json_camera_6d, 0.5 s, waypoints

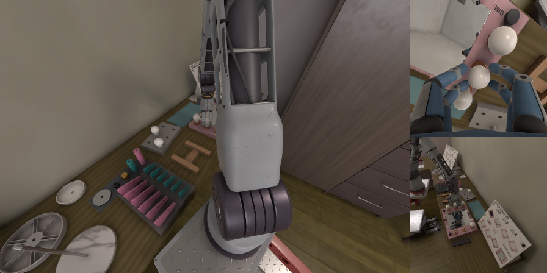R 11 -91 771, 0 70 72, -1 72 -70, 37, tips 19 -27 146, 18 27 146, -18 27 146, -18 -27 147. Base. Camera 571, 0 -70 -72
{"arm": {"position": [0.011, -0.091, 0.771], "rotation": [1.000, 0.011, -0.009, -0.013, 0.715, -0.699], "gripper": 0.037, "thumb": [0.019, -0.027, 0.146], "index": [0.018, 0.027, 0.146], "middle": [-0.018, 0.027, 0.146], "ring": [-0.018, -0.027, 0.147]}, "base": [0.000, 0.000, 0.000]}

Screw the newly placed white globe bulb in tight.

{"arm": {"position": [0.011, -0.091, 0.770], "rotation": [0.970, 0.175, -0.168, -0.243, 0.694, -0.678], "gripper": 0.029, "thumb": [0.018, -0.024, 0.146], "index": [0.018, 0.022, 0.146], "middle": [-0.018, 0.024, 0.147], "ring": [-0.018, -0.022, 0.147]}, "base": [0.000, 0.000, 0.000]}
